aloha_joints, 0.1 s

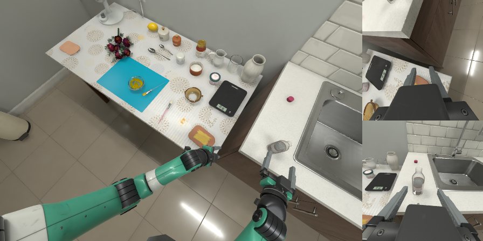R joints 5 3 110 0 -48 0, 499 -244 250, 90 -8 -42, -9 -100 0, 80. L joints -28 16 76 5 -52 -45, 439 -53 96, 53 -36 -77, -83 -39 -40, 34. Torso joints 346. Base. Camera 246 32 807, 30 21 -93, 57 -82 0
[-0.493, 0.276, 1.321, 0.081, -0.902, -0.792, 0.43, 0.091, 0.058, 1.917, 0.007, -0.840, -0.006, 1.00, 0.346, 0.000, 0.000, 0.000]

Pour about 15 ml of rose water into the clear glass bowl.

[-0.493, 0.274, 1.345, 0.080, -0.924, -0.790, 0.43, 0.091, 0.063, 1.934, 0.007, -0.861, -0.006, 1.00, 0.324, 0.000, 0.000, 0.000]
